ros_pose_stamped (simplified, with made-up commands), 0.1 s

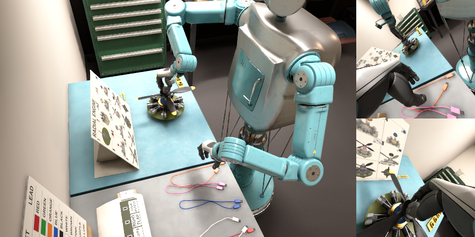R 434 -181 144, 2 -2 -100, 50 -87 3, 15, tips 19 32 124, 21 61 124, 4 63 125. L 371 241 113, 0 0 -100, -26 97 0, 40, tips 15 -19 124, 21 -74 126, 4 -74 125. Base. Camera 676 766 962, -22 -66 -72, -95 30 2
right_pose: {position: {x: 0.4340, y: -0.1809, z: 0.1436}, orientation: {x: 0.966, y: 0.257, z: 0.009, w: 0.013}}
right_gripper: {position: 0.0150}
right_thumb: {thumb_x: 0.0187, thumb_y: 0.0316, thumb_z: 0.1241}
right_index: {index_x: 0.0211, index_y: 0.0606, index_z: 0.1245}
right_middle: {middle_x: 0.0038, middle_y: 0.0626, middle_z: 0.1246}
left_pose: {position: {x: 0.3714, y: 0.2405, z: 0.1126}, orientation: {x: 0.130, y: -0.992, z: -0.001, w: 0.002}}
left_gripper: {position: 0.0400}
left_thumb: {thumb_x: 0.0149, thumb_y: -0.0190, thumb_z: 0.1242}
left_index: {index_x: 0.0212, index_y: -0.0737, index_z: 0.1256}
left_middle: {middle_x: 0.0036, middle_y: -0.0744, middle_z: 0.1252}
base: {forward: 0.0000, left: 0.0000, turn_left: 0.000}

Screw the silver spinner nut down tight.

right_pose: {position: {x: 0.4330, y: -0.1829, z: 0.1434}, orientation: {x: 0.967, y: 0.255, z: 0.004, w: 0.016}}
right_gripper: {position: 0.0005}
right_thumb: {thumb_x: 0.0173, thumb_y: 0.0438, thumb_z: 0.1211}
right_index: {index_x: 0.0204, index_y: 0.0556, index_z: 0.1232}
right_middle: {middle_x: 0.0040, middle_y: 0.0583, middle_z: 0.1232}
left_pose: {position: {x: 0.3714, y: 0.2403, z: 0.1130}, orientation: {x: 0.130, y: -0.992, z: -0.001, w: 0.001}}
left_thumb: {thumb_x: 0.0147, thumb_y: -0.0192, thumb_z: 0.1245}
left_index: {index_x: 0.0211, index_y: -0.0740, index_z: 0.1256}
left_middle: {middle_x: 0.0036, middle_y: -0.0745, middle_z: 0.1252}
base: {forward: 0.0000, left: 0.0002, turn_left: 0.000}
